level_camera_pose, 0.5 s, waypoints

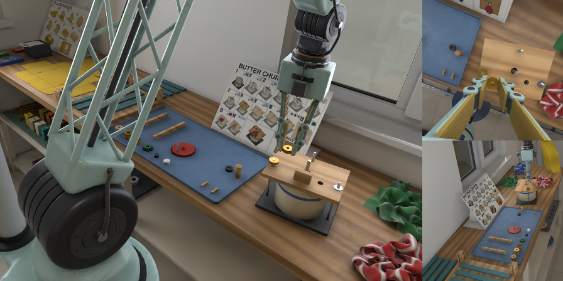R 251 492 794, -2 100 1, 89 2 -45, 27. Base. Camera 716, 3 53 85, 100 -7 0
R563623448498600501589502455027 B500500500

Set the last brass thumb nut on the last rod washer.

R596620432500600500600500495000
